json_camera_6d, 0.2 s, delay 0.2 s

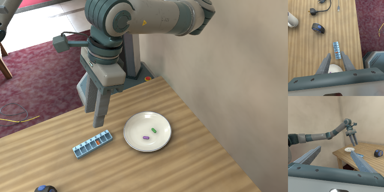R -434 -197 658, 99 10 -5, -11 91 -41, 128. L -125 47 570, -24 77 59, -51 -62 60, 44. Camera 575, -4 -68 -74
{"right": {"position": [-0.434, -0.197, 0.658], "rotation": [0.000, -0.411, -0.912, -0.113, 0.906, -0.408], "gripper": 0.128}, "left": {"position": [-0.125, 0.047, 0.570], "rotation": [-0.823, 0.160, -0.545, -0.514, -0.616, 0.597], "gripper": 0.044}}

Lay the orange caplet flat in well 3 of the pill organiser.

{"done": true}
